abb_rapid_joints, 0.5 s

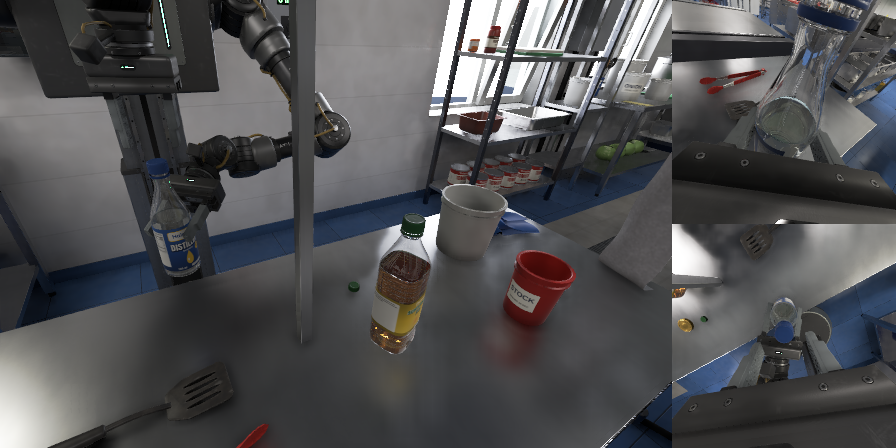R joints 131 -8 -130 105 -37 30 -142, 459 0 362, 0 0 -100, -28 -96 0, 59. L joints 38 28 -95 120 38 -48 -149, 468 -7 193, 72 -58 -38, -63 -78 0, 65. Torso joints 847. Camera 1049 5 533, -74 43 -52, 48 88 5
T_ROB_R: MoveAbsJ [131.5,-7.6,-130.0,104.6,-36.7,29.8,-142.3], vmax, fine, tool0;
T_ROB_R: g_MoveTo 59.4;
T_ROB_L: MoveAbsJ [38.1,28.1,-94.9,119.7,37.7,-48.0,-149.4], vmax, fine, tool0;
T_ROB_L: g_MoveTo 65.0;
Set_torso [847.0];

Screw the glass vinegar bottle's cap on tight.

T_ROB_R: MoveAbsJ [131.5,-7.6,-129.9,104.7,-36.7,29.7,-142.2], vmax, fine, tool0;
T_ROB_L: MoveAbsJ [37.8,28.2,-94.9,120.3,38.2,-48.0,-150.1], vmax, fine, tool0;
T_ROB_L: g_MoveTo 55.0;
